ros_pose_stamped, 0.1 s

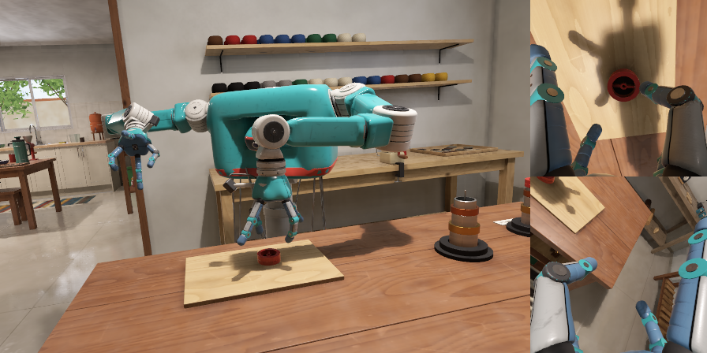R 460 -245 216, 70 41 -58, 51 -86 1, 69, tips 0 -42 123, 96 0 109, 0 41 123, -94 0 111. L 512 146 73, 4 -2 -100, -41 -91 0, 68, tips 0 41 123, 92 0 112, 0 -40 123, -92 0 112. Base. Camera 1135 363 319, -92 -34 -18, -33 94 -7
right_pose: {position: {x: 0.4602, y: -0.2452, z: 0.2157}, orientation: {x: -0.857, y: -0.240, z: -0.440, w: 0.117}}
right_gripper: {position: 0.0694}
right_thumb: {thumb_x: 0.0000, thumb_y: -0.0416, thumb_z: 0.1230}
right_index: {index_x: 0.0959, index_y: 0.0000, index_z: 0.1089}
right_middle: {middle_x: 0.0000, middle_y: 0.0412, middle_z: 0.1231}
right_ring: {ring_x: -0.0937, ring_y: 0.0000, ring_z: 0.1108}
left_pose: {position: {x: 0.5119, y: 0.1458, z: 0.0735}, orientation: {x: 0.978, y: -0.210, z: 0.019, w: 0.006}}
left_gripper: {position: 0.0675}
left_thumb: {thumb_x: 0.0000, thumb_y: 0.0408, thumb_z: 0.1228}
left_index: {index_x: 0.0920, index_y: 0.0000, index_z: 0.1122}
left_middle: {middle_x: 0.0000, middle_y: -0.0401, middle_z: 0.1227}
left_ring: {ring_x: -0.0920, ring_y: 0.0000, ring_z: 0.1122}
base: {forward: 0.0000, left: 0.0000, turn_left: 0.000}

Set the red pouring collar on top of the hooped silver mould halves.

right_pose: {position: {x: 0.4601, y: -0.2449, z: 0.2157}, orientation: {x: -0.857, y: -0.240, z: -0.441, w: 0.117}}
right_gripper: {position: 0.0695}
right_thumb: {thumb_x: 0.0000, thumb_y: -0.0411, thumb_z: 0.1229}
right_index: {index_x: 0.0961, index_y: 0.0000, index_z: 0.1088}
right_middle: {middle_x: 0.0000, middle_y: 0.0413, middle_z: 0.1229}
right_ring: {ring_x: -0.0967, ring_y: 0.0000, ring_z: 0.1078}
left_pose: {position: {x: 0.5134, y: 0.1311, z: 0.0606}, orientation: {x: 0.974, y: -0.227, z: 0.021, w: 0.010}}
left_thumb: {thumb_x: 0.0000, thumb_y: 0.0410, thumb_z: 0.1228}
left_index: {index_x: 0.0959, index_y: 0.0000, index_z: 0.1083}
left_middle: {middle_x: 0.0000, middle_y: -0.0404, middle_z: 0.1228}
left_ring: {ring_x: -0.0959, ring_y: 0.0000, ring_z: 0.1083}
base: {forward: -0.0001, left: 0.0000, turn_left: 0.000}
